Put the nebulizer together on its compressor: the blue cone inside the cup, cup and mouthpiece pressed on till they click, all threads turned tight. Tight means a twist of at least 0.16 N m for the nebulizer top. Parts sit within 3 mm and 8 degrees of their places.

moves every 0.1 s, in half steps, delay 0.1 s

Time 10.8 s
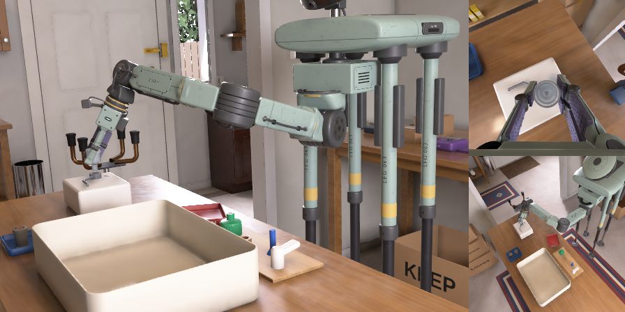C511 R398570619451587496493500600036e498534567

R501524498
R501520498
R500512500
R500508500501500498500
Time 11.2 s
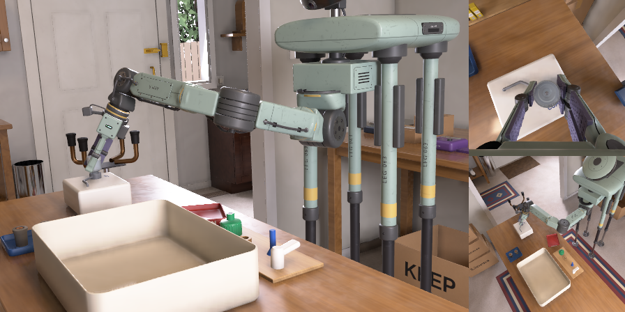C511 R398575619450587496493500600036e499536566

hold
hold
R500516500
R500522500
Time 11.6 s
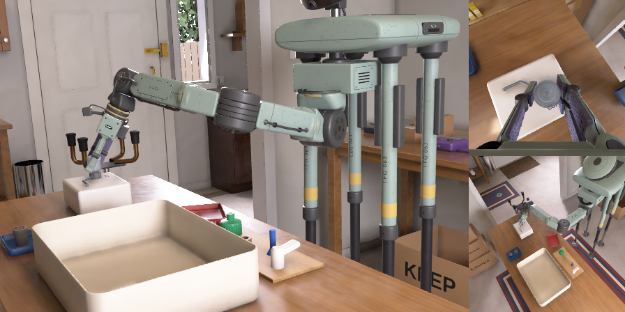C511 R398575619450587496492500600036e499536566

R500530500
R500536500
R500536500
hold
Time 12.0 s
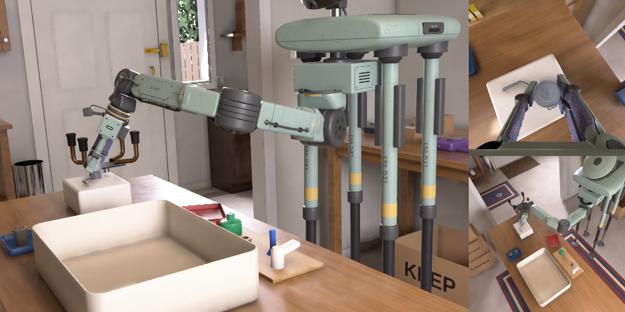C511 R398575619449586496492500600036e499536565

R500524500
R500512500
R500502500
R500494500
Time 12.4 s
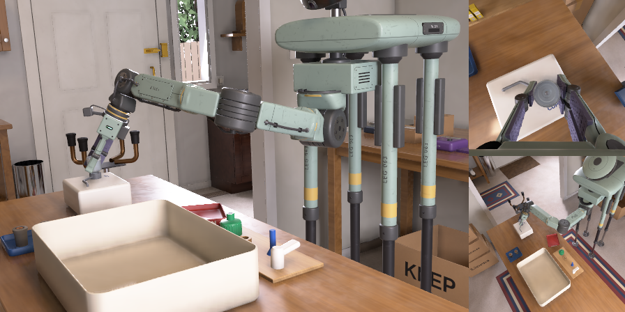C511 R398575619450586496492500600036e499536566

R500492500
hold
hold
R500492500500500500513
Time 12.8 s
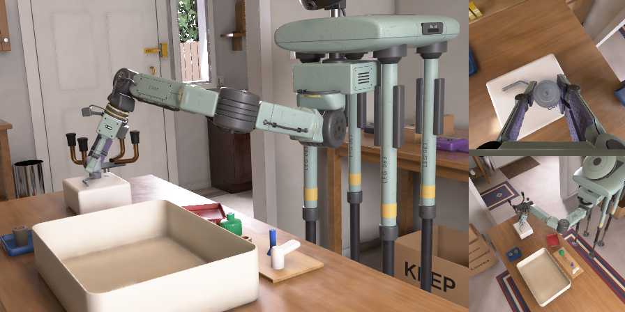C511 R398575619451587496492500600036e498536566

hold
hold
hold
hold
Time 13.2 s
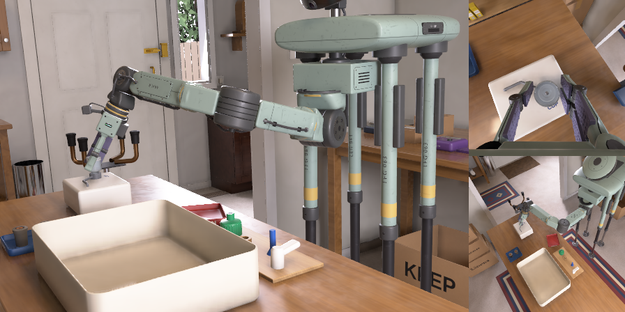C511 R398574619451587496492500600049e498535566

hold
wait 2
R504472500
R512442500
R520420494
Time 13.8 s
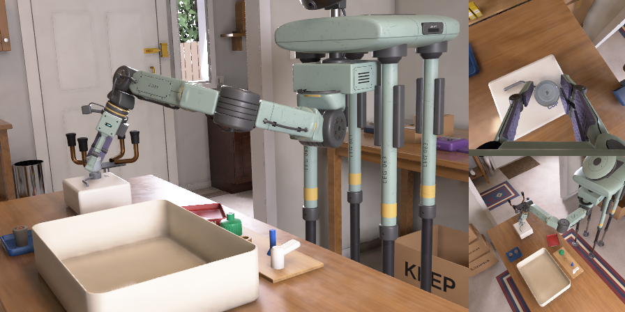C511 R399572619451587496493500600049e499534566

R531414484500496500478
R551444457500488500500
R571478433500480500500e564492455
R577500423500478500500
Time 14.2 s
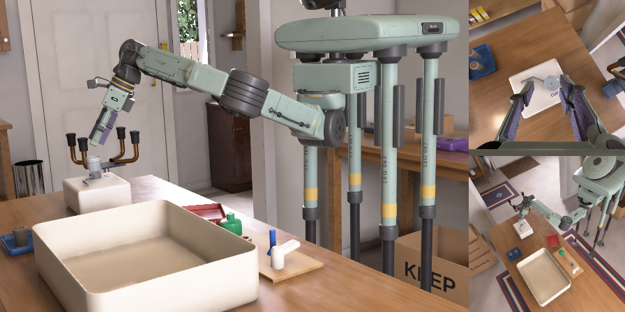C511 R408555613451587493486500599041e509526561

R575506422500478500500
R578506422501478498500
R581506421499478497500
R578506422498478499500
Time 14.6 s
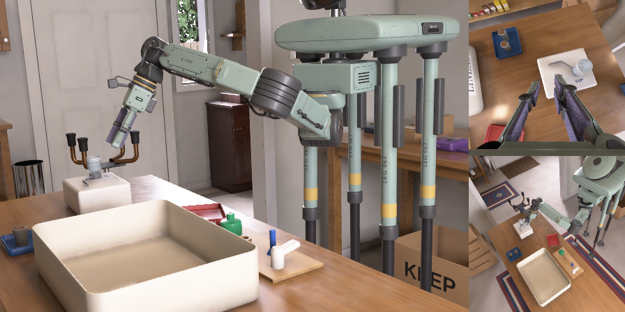C511 R423556598452587487472499596027e522527554

R575504422500476500500
R578504422501476498500e583512474
R579504420499478497500e582516479
R579506420499478497500
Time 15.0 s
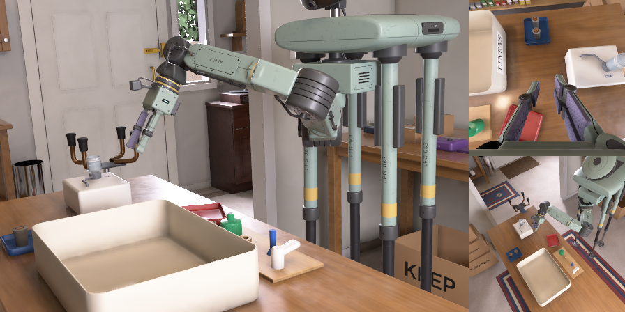C511 R440556581455586478456500590027e541528547

R579504420501478498500
R581504421500476500500
R580504423498476499500
R577504423499478497500
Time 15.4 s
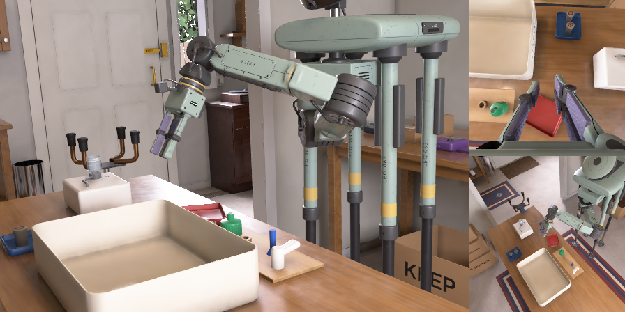C511 R458557563459587471442499581027e561532545

R578504422501478498500
R577504423500478500500
R576502425498478499500e571522512
R578502422498478499500
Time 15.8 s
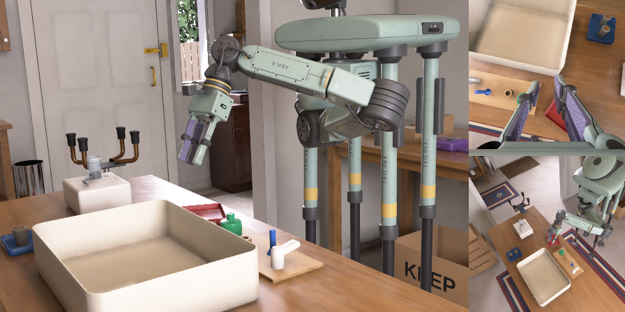C511 R475558546465587465429500570027e579535546

R578504422500478500500
R577508423500476500500
R577514423498476499500
R575530427498476499500
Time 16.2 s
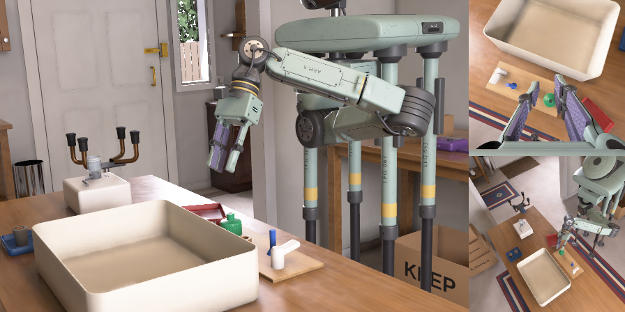C511 R492559529471587459418499557027e594540550

R570546431500476500500
R559556440500478500500
R549562453500478500500
R535554468498484499500
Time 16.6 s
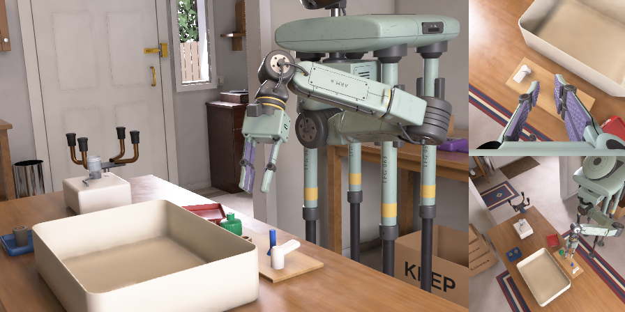C511 R508568514478587455409499542027e605547555

R519536481498490499500
R507516493
hold
hold
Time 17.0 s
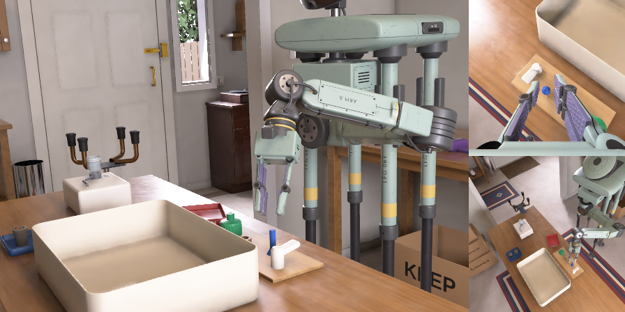C511 R513577509483586453406500534027e608551556

hold
hold
R500522500
R502544501
R502546501e502530501
